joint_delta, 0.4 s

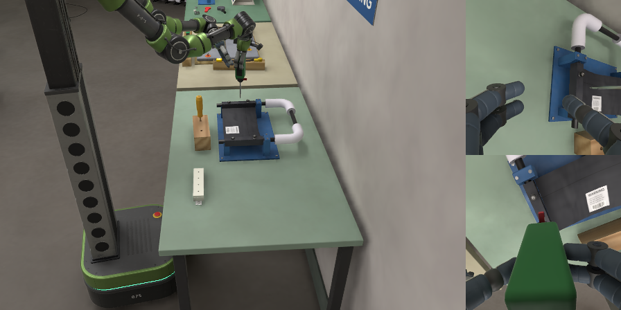R joints -26 33 66 32 -70 143, 613 119 278, -12 10 -99, -46 -89 -4, 36, tips 0 -27 129, 12 25 130, -12 26 129. L joints 31 26 53 69 -105 48, 609 325 209, 38 -49 -79, -15 -87 47, 41, tips 0 30 145, 12 -29 146, -12 -29 146. Torso joints 833. Base. Camera 182 -1633 1049, 18 80 -57, 97 -22 -1

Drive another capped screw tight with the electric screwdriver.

R519529449506520481485t500521490i500484493m500485494 L501498504500499501501t500500500i500500500m500500500 B500500500
